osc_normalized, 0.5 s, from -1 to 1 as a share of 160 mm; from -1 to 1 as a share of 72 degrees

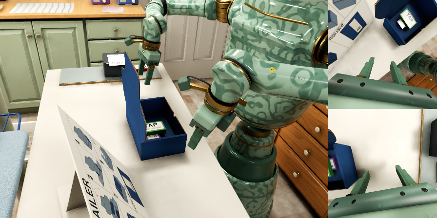R 434 -267 99, 19 -3 -98, -13 -99 0, 73. L 523 203 179, 6 -27 -96, -91 -41 6, 46. Base. Camera 872 579 606, -44 -69 -57, -86 51 6

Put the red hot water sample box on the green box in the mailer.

[0.000, 0.000, 0.000, 0.000, 0.000, 0.000, -0.32, 0.000, 0.002, 0.000, 0.000, 0.000, 0.000, 0.17, 0.008, 0.433, -0.160]
